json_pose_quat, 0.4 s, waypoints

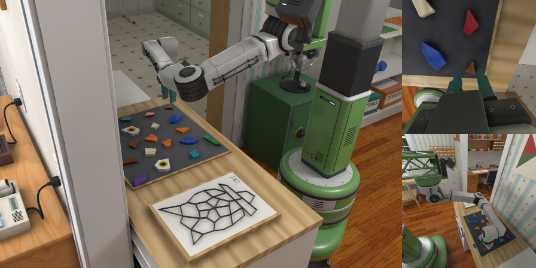R 596 -340 66, 0 0 -100, 28 -96 0, 34. Base. Camera 1259 919 818, -46 -70 -55, -84 54 3
{"arm": {"position": [0.596, -0.340, 0.066], "rotation": [0.001, -0.990, -0.140, -0.002], "gripper": 0.034}, "base": [0.000, 0.000, 0.000]}

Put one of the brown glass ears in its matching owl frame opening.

{"arm": {"position": [0.592, -0.342, 0.028], "rotation": [0.001, -0.990, -0.143, -0.002]}}
